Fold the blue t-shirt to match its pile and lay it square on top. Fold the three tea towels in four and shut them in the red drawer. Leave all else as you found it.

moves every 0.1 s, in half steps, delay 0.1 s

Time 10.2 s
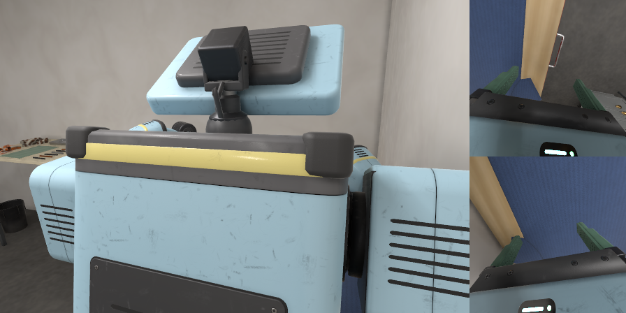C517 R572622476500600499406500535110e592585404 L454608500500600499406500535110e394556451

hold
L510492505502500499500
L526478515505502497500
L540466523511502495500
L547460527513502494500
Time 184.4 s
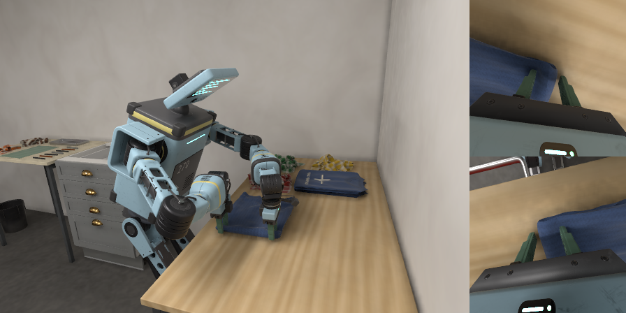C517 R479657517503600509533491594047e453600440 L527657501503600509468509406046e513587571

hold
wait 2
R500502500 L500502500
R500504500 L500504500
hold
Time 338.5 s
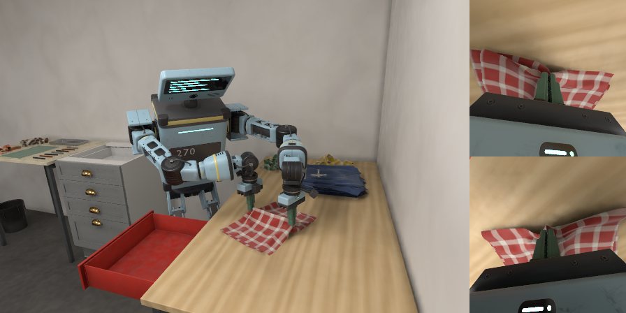C517 R509648542500600500572500569002e432598537 L546648506500600500428500431003e555579582

R500466500501500502500 L500464500
R500480500 L500478500
R500494500
hold
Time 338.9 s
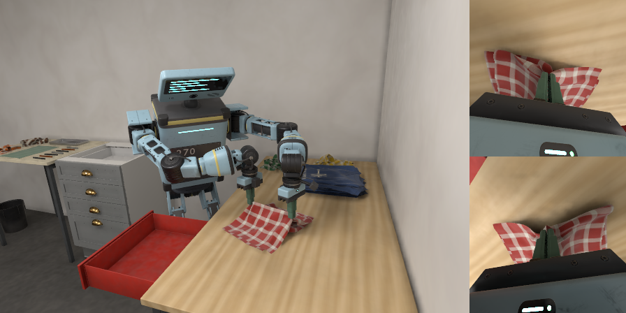C517 R509643542500600501572500569002e433596536 L546643506500600500428500431003e556577582

hold
R500478500 L500478500
R498456501e501474490 L500456500
R499448503e502460487 L500446500e504468502
R500450500500500500500e502454487 L499452503501500502500e504470502
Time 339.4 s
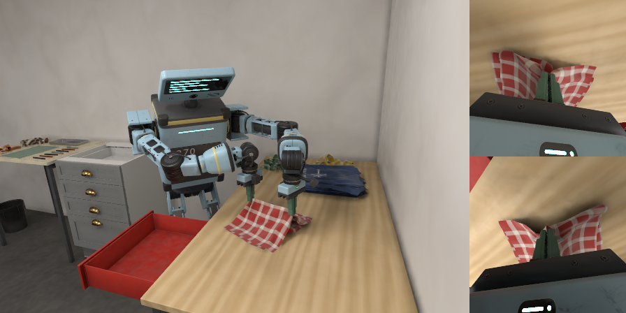C517 R509638542500600500572500569002e433593535 L546637506500600499428500431003e556575583

R500448500e500450488 L500448500
R500450500e501452490 L500450500
R500448500e500456493 L499448498
R498450501e501458495 L498450501
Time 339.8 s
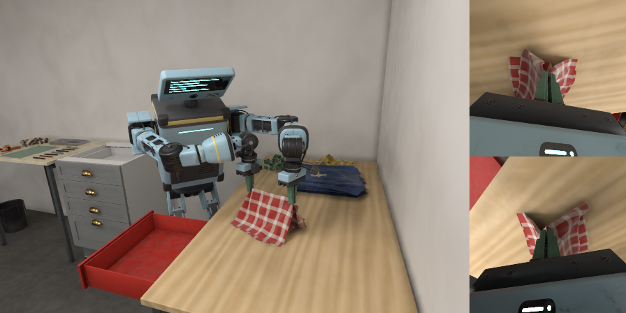C517 R509627542500600500572500569002e434582533 L546626506500600500428500431003e557568583

R500448500e501452497 L500448500
R500450500e502456499 L500450500
R500448500e500456500 L500450500
R498450501e498454501 L500452500
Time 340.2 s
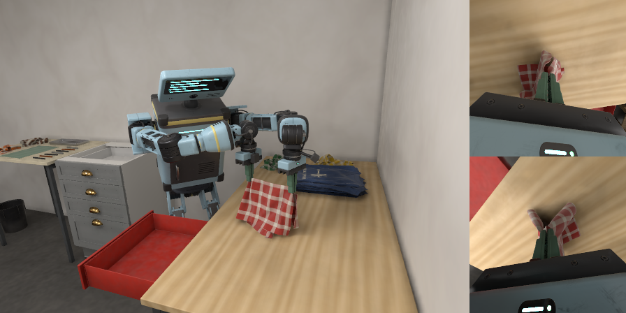C517 R509615542500600500572500569002e434572532 L546615506500600500428500431003e556563583

R500448500499500498500e498456501 L500448500
R500454500e499460503 L498454501
R500472500 L501472502
hold
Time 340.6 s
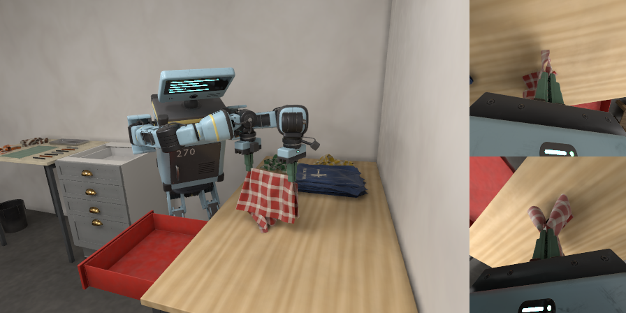C517 R509603542501600500572500569002e434562532 L546603506500600500428500431003e555557583

hold
R500500500
hold
R500504500 L498502501
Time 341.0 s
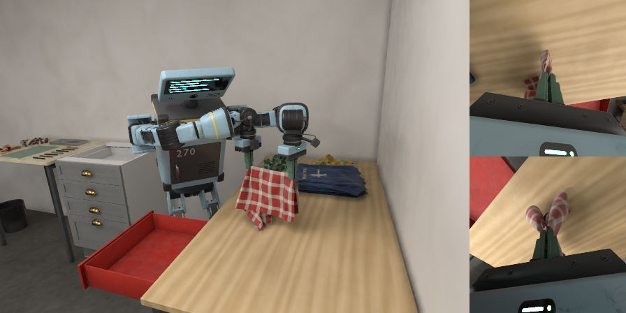C517 R509603542501600500572500569002e434562532 L546603506500600500428500431003e555557583

R500524500 L495514503
R500544500 L494528506
R500554500 L494534506
R498554501 L494534506
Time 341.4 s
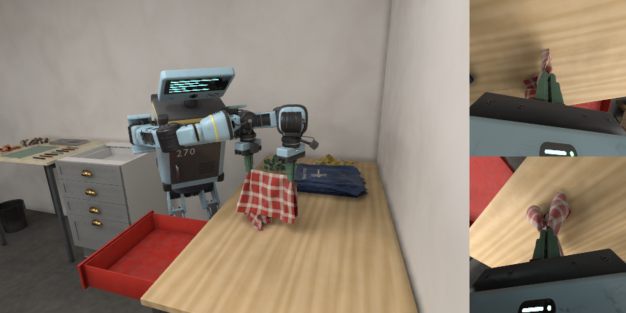C517 R509610543500600500572500569002e433567532 L545607507500600500428500431003e556560584

R498554501 L493532504
R498554501 L495534503
R498556501e499522498 L497534502
R499554503 L498534504
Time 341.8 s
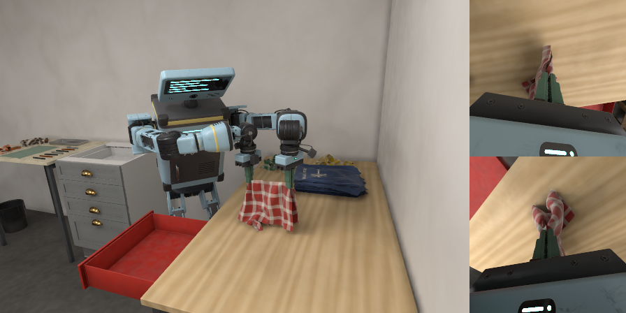C517 R509622543500600500572500569002e433573531 L544614508500600500428500431003e557563584

R498552504 L498536504
R497554502 L498536501
R497556502 L498536501
R497552502 L500532500
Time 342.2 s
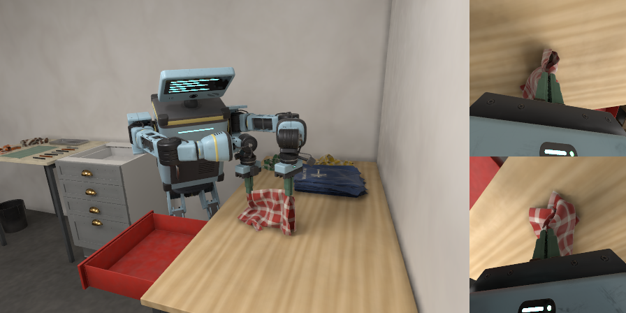C517 R508634544501600500572500569002e432580531 L544622508500600500428500431003e558567585

R498530501 L500520500
R500508500498500501500
hold
L500500500
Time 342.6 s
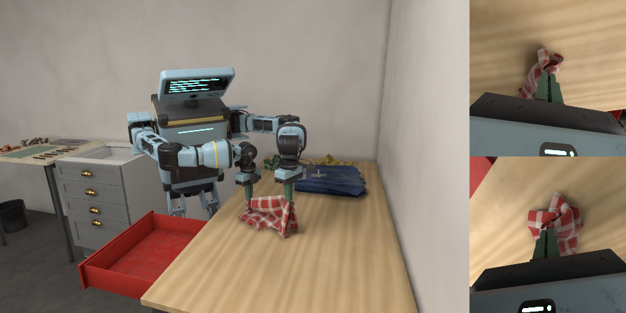C517 R508639544500600500572500569002e432582531 L543626508500600500428500431003e558569585

hold
hold
hold
R498500501500500500528 L500484500
R500498500 L500468500e500478504
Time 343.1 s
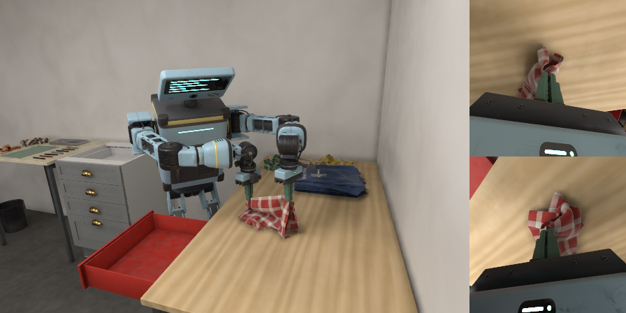C517 R508639544500600499572500569003e432582531 L544624508500600500428500431003e558568585

R500480500 L500456500
R500466500 L500454500
R500474500 L498468501
hold
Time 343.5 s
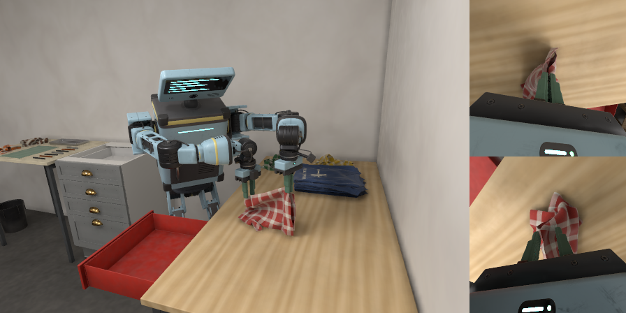C517 R508634544500600499572500569030e432579531 L543616509500600500428500431003e558563585

hold
hold
R485476495501490502500 L501500502
R469452488503480501500e472470477 L500500504
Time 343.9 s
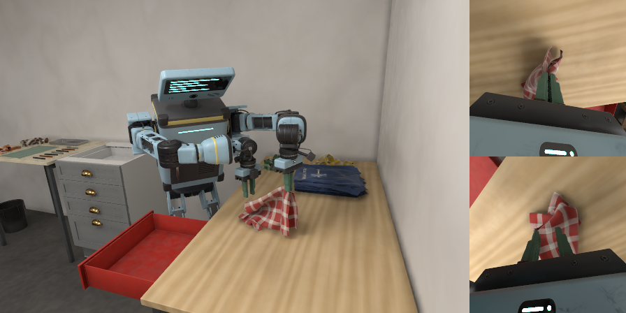C517 R507632544499600500570501571030e431578530 L544616509500600500428500431003e558564585

R462448484502478499500 L496498505
R456460482500476500500 L492500502
R451472478501474502500 L492504498
R448478476501472502500 L490508495
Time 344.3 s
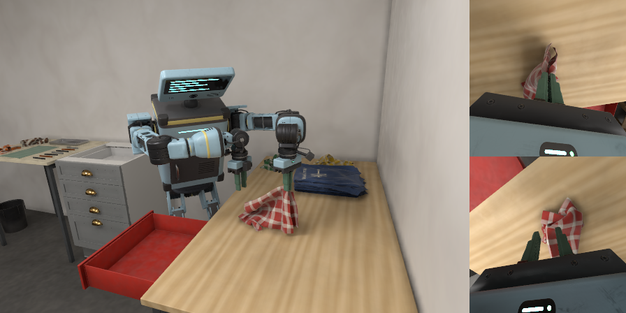C517 R497623539500600500556500583030e422573524 L542616509500600500428500431003e558564585

R443484472500470500500 L483512487
R436488469500468500500 L477518481
R432490466500468500500 L472522477
R433492464501468502500e432492476 L469526477
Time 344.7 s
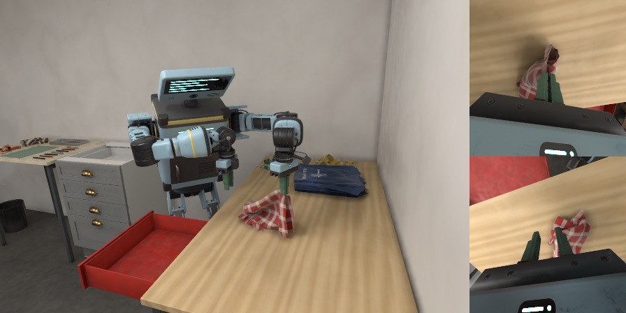C517 R485620534500600500537500593030e412573519 L538619506500600500428500431003e556565583

R434496461501468502500 L470530478
R434498461500468500500 L470532478e475510482
R434500461500468500500 L466536479
R434502458501468502500 L461542479
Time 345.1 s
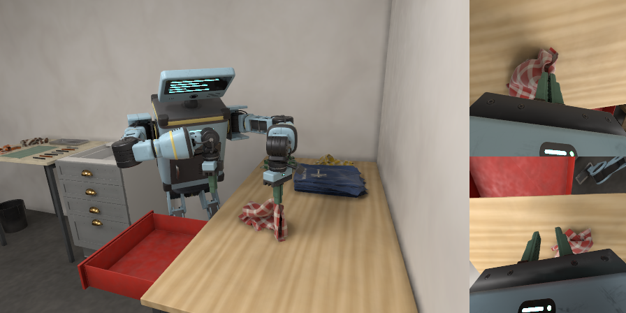C517 R469619524501600500509500600030e392572514 L530627501500600500428500431003e549569576

R433502456501468502500 L461550482
R435498455498468501500 L460548480
R439500458498470501500 L459548483
R443500460500472500500 L462544484
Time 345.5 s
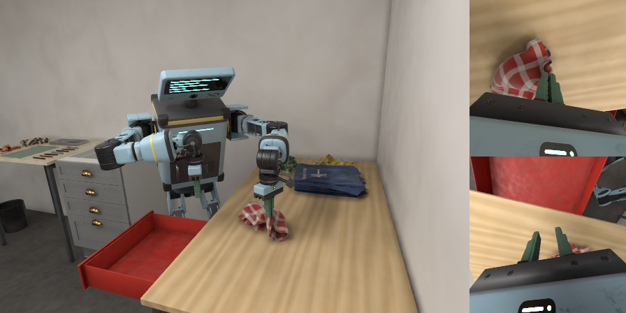C517 R456619515500600500488500599030e381573514 L522636497500600500428500431003e543573572

R448502461500474500500 L463540482
R452504464500474500500e454496505 L465540484
R453506465500476500500 L466538486
R455506469498476501500 L466538486499500498500
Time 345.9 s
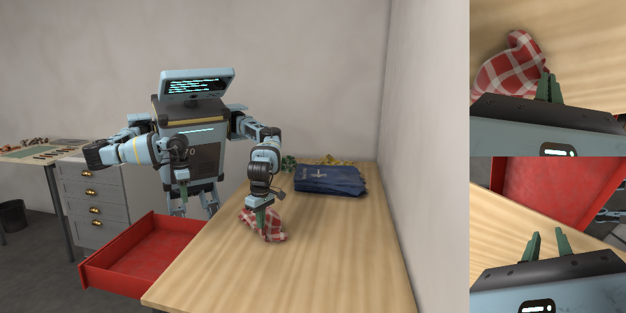C517 R443620506500600501466499594030e367573515 L513647493500600500428500431003e533580567

R460508468498478501500 L467534485
R463510471500480500500 L469534488
R478506483500488500500 L481520493
hold
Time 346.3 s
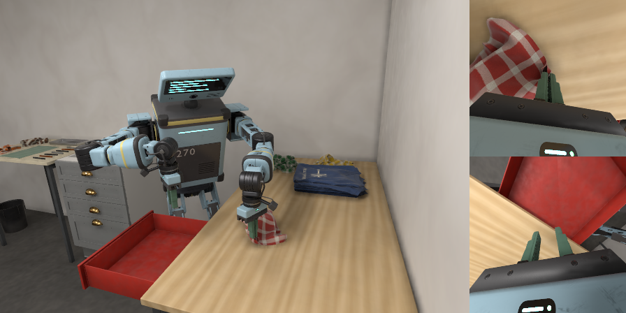C517 R435622501500600501453500588030e360574516 L507653491500600500428500431003e525584565

hold
hold
L500502500
L500502500500500500527
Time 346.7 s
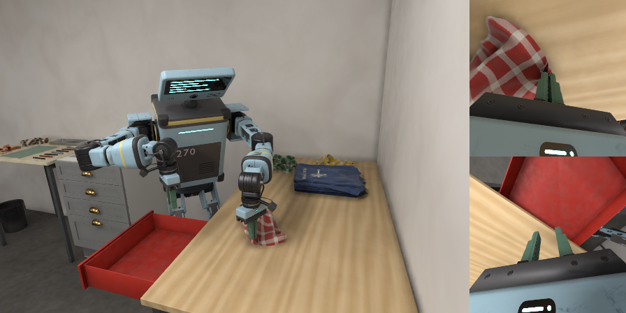C517 R436622501500600500453500588030e360574516 L507653491500600500428500431003e525584565

L500500500
hold
hold
hold
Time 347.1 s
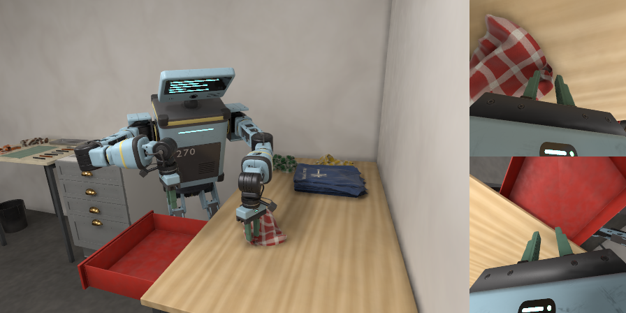C517 R436622501500600500453500588030e360574516 L507653491500600500428500431030e525584565

hold
L500492500e500488500
L500474500
L500466500
R500502500 L500482500
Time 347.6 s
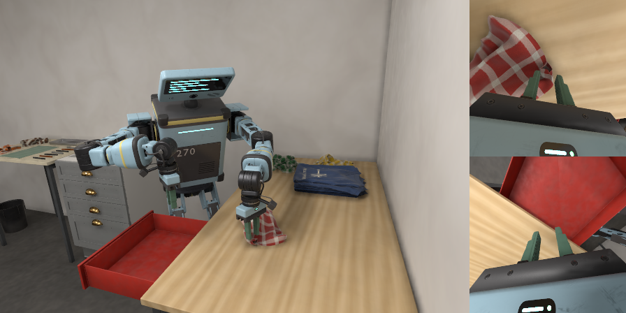C517 R436622501500600500453500588030e360574516 L507649491500600499428500431030e526581565

hold
hold
L510476505501490502500
L520454514501480502500
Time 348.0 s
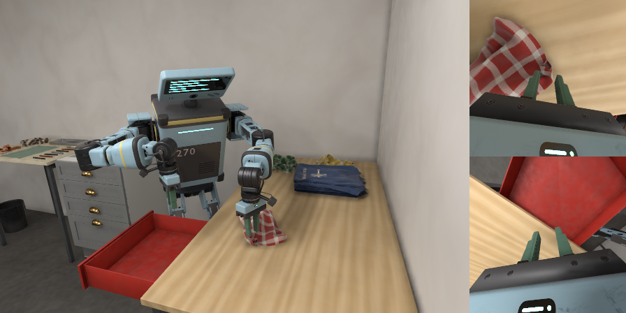C517 R436622501500600500453500588030e360574516 L507648491500600500428500430030e528580565

L527454517500476500500
L526470519500474500500
L528478518501474502500
L529484520501474502500
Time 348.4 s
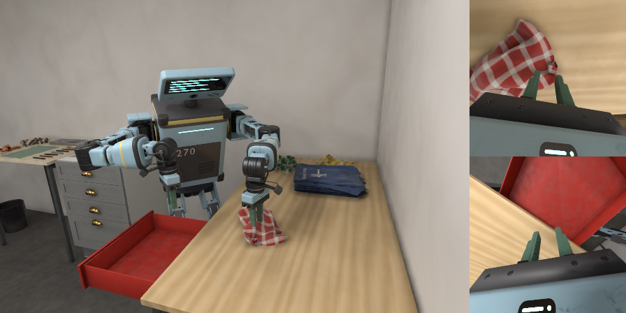C517 R436622501500600500453500588030e360574516 L512640494500600500441500419030e535576568

L530488522500474500500e537486518
L531490521500472500500
L531488521500472500500
L532490522501472502500
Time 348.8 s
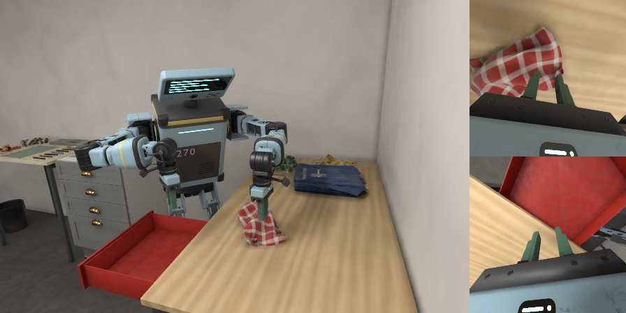C517 R436622501500600500453500588030e360574516 L520636499500600500462500408030e545573573

L533492524501472502500
L535492526500470500500
L536492525500470500500
L537492526502470499500
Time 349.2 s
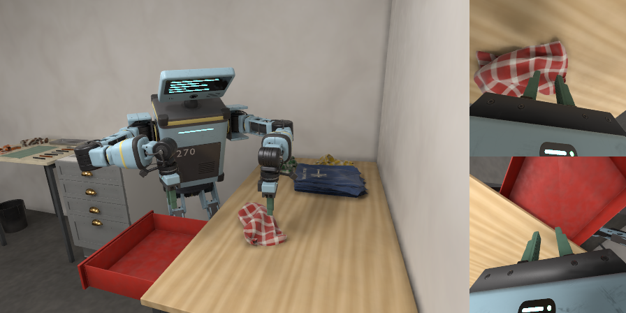C517 R436622501500600500453500588030e360574516 L527634505500600500483500401030e552572579

L538494528502470499500e530490526
L541494529500468500500e532490530
L541496529501468502500e531494532
L542498531501468502500
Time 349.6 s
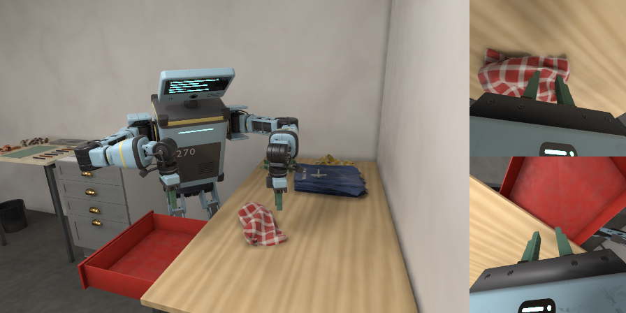C517 R436622501500600500453500588030e360574516 L535633510500600500504500400030e558571584

L543498532500466500500
L545496531500466500500
L546498533500466500500
L543500532500466500500
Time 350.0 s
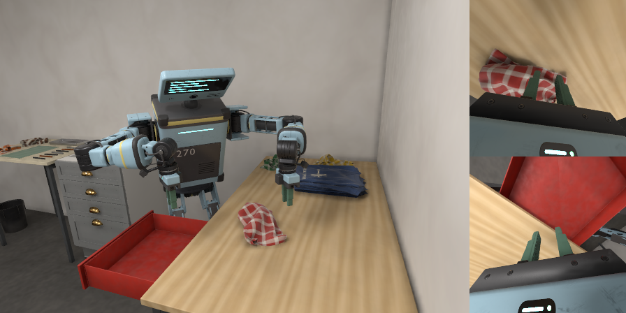C517 R436622501500600500453500588030e360574516 L546632518500600500533500406030e566571594

L529500520500480500500
hold
hold
hold
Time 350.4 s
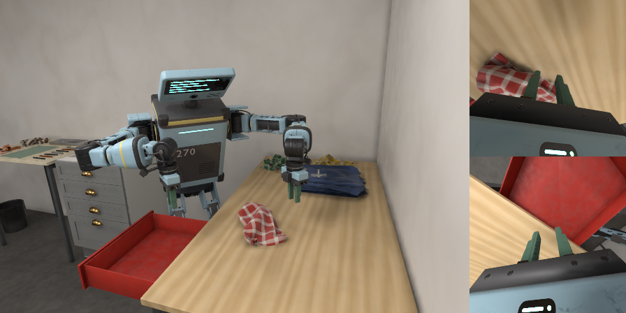C517 R436622501500600500453500588030e360574516 L551632521500600500544500410030e568571597

L484504474496486498500
L470508448495472496500e467498457
L468512440494472494500e460500450
L470516443494476494500e461504456
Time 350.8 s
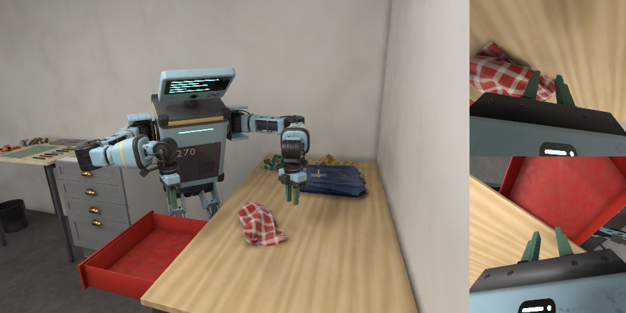C517 R436622501500600500453500588030e360574516 L547633514502600497556497417030e562571589

L473526451495478496500
L475528455495482496500
L477532458495488496500
L476538461496494498500
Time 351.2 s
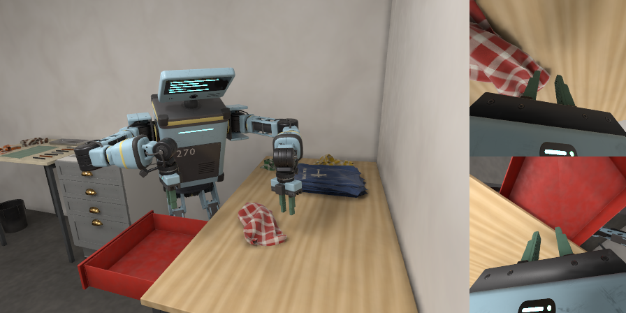C517 R436622501500600500453500588030e360574516 L541639503506600495567492427030e553574580

L479552466
L482560471
L491542485500498500500
L499514494
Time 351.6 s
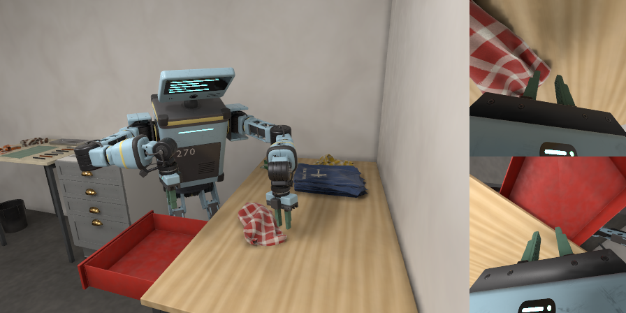C517 R436622501500600500453500588030e360574516 L537649497507600494569491428030e546580575

hold
hold
L496504500500506500500
L493510500500512500500
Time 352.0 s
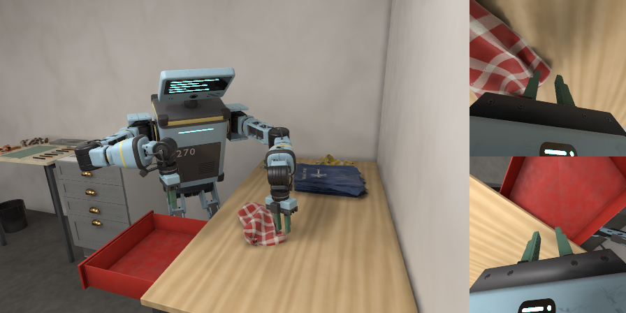C517 R436622501500600500453500588030e360574516 L536651496507600494569491428030e545581574

L493514500501514502500
L496516500501512502500
L498516501500510500500
L500516500500508500500
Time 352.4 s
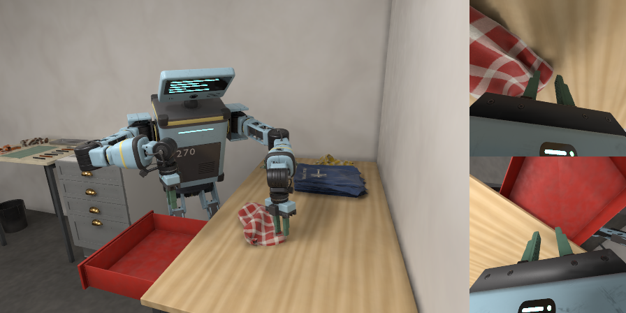C517 R436622501500600500453500588030e360574516 L535654496505600494562492422030e544583574

L500520500500508500500
L500520500500508500500
L500512500
L499504498
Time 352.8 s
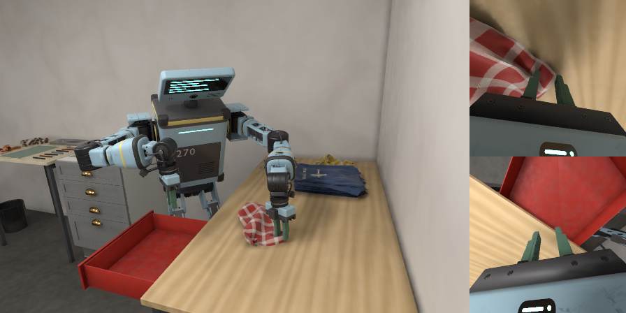C517 R436622501500600500453500588030e360574516 L535658496505600494557492418030e544585574

hold
hold
L500500500500500500470
hold
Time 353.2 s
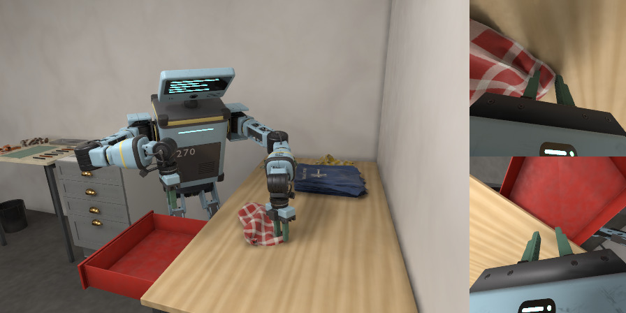C517 R436622501500600500453500588030e360574516 L535658496505600493557492418030e543585574

hold
hold
hold
L500500500
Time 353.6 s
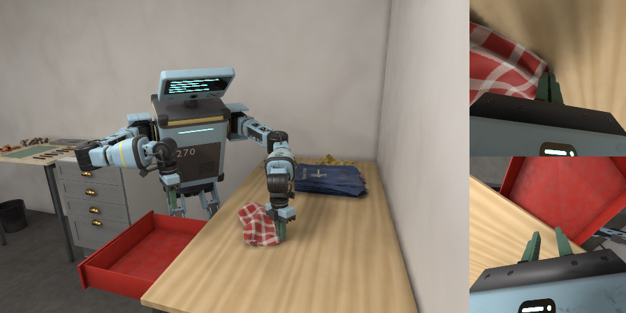C517 R436622501500600500453500588030e360574516 L535658496505600493557492418003e543585574

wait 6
L497462507e517472508
L493424511498500501500e532450513
L494408513497500499500
L495414515
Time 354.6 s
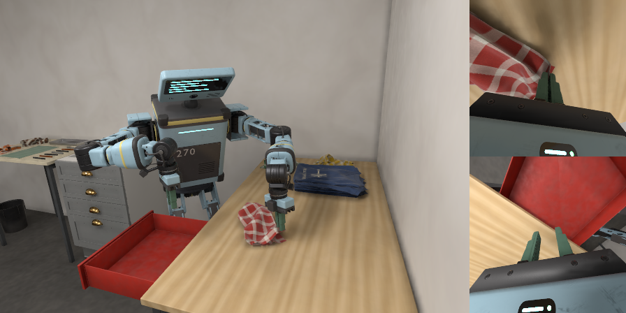C517 R436622501500600500453500588030e360574516 L534645498505600492557490418003e549577577

L498414513499500498500
L501416513
L502416515497500499500e518454515
L503418517e518452522
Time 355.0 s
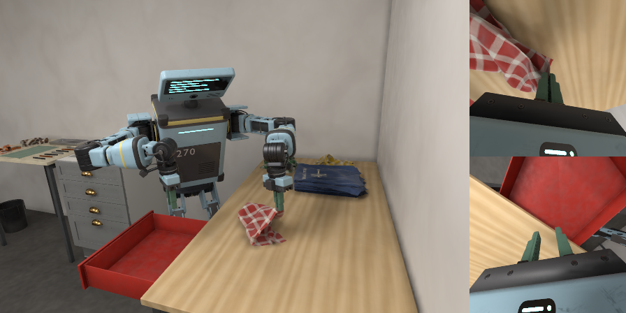C517 R436622501500600500453500588030e360574516 L534626501506599490557488419003e554567580

L503420517496500498500
L503420517
L504422518498500497500
L506418517495500496500
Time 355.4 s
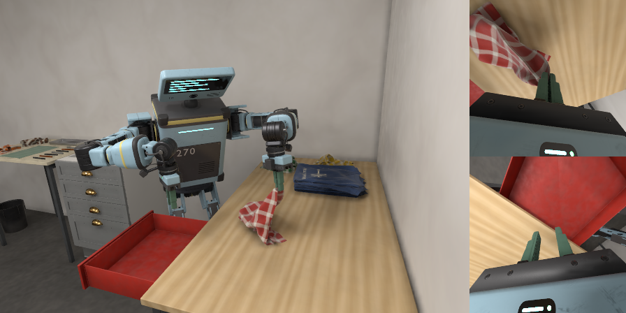C517 R436622501500600500453500588030e360574516 L535610504508599488557486419003e556561583

L504420518493500497500e511458522
L505422520495500496500e508458521
L506422522494500494500e508464521
L506422522492500495500e509466523
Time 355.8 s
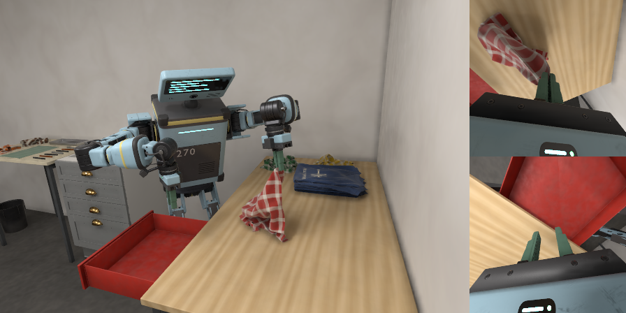C517 R436622501500600500453500588030e360574516 L536593508511598484556480420003e558552588

L506422522492500495500e505460523
L506426522494500494500
L507426524491500494500
L507424524491500494500
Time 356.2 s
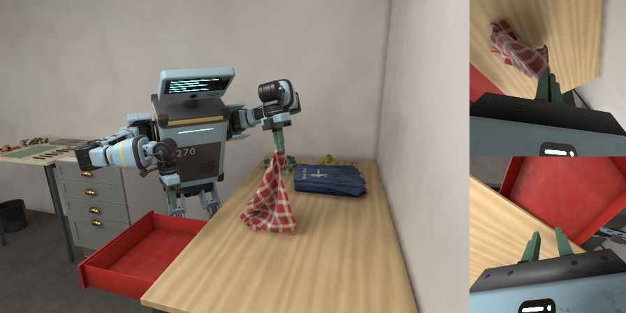C517 R436622501500600500453500588030e360574516 L538573514516596477555472421003e560542595

L508428525491500494500
L509428527491498494500
L508428528491498494500e501466528
L507434526491500494500e501468528
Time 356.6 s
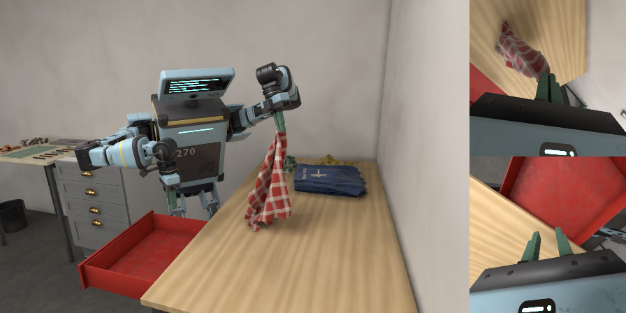C517 R436622501500600500453500588030e360574516 L540557520520593470554464424003e561536600

L505460516494500494500
hold
L501502497500500500500
hold
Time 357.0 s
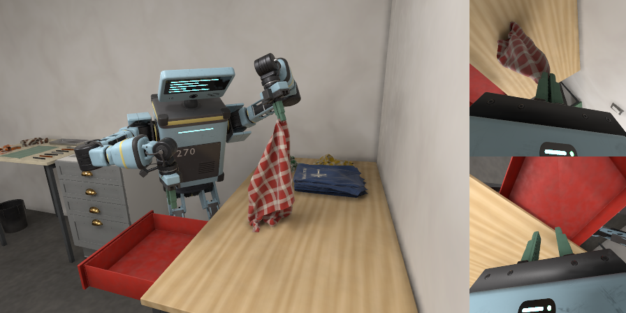C517 R436622501500600500453500588030e360574516 L540552522523592468553461425003e561533602

hold
hold
hold
L500500500
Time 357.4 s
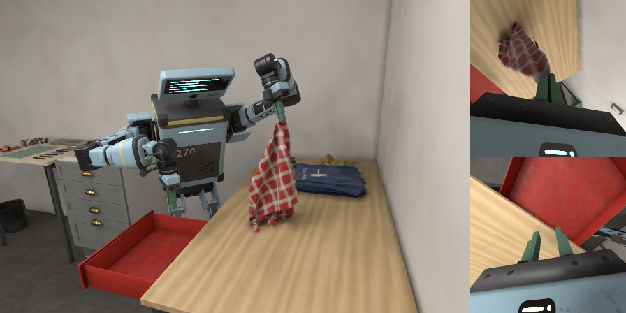C517 R436622501500600500453500588030e360574516 L540552522522592468553461425003e561533602

hold
hold
hold
hold
